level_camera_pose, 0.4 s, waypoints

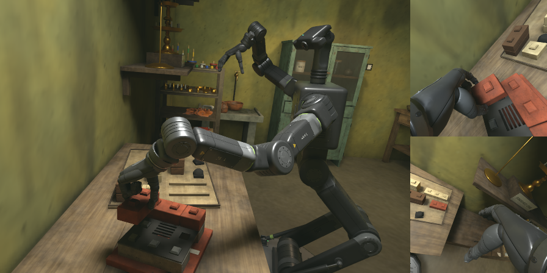R 139 84 1378, 0 100 0, -97 0 23, 96, tips 15 -12 123, 21 106 124, 4 106 125, -13 107 122, -28 104 102. L -139 378 585, 0 100 0, 96 0 -29, 33, tips 15 -14 124, 16 -80 126, 6 -45 63, -10 -43 56, -22 -41 51. Base. Camera 1324, 2 31 95, 100 -8 0
R535521594500600500403500523096t500500500i500500500m500500500r500500500l500500500 L465594396500600500596500471033t500500500i500500500m500500500r500500500l500500500 B500500500

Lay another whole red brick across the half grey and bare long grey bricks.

R535521595500600500403500523096 L466596394500600500595500470018t502474495i502526494
